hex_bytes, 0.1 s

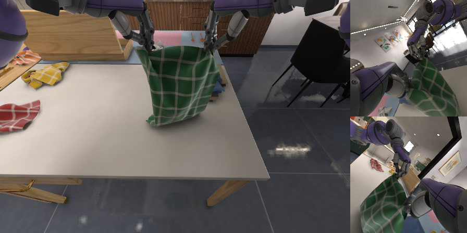R 88 144 348, -24 94 25, -80 -34 50, 0, tips 15 42 123, 21 52 126, 3 48 124, -12 47 121. L -75 145 347, 23 94 25, -78 33 -54, 0, tips 13 -60 116, 22 -53 124, 3 -55 125, -13 -51 122. Base. Head 0 50. Camera 1248, 0 77 64, 100 0 0

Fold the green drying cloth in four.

83C7AE82482281C7E1FFF80080080080080080080080080080080080085582D8307D981881CFFF800800800800800800800800800800800800800800800800800
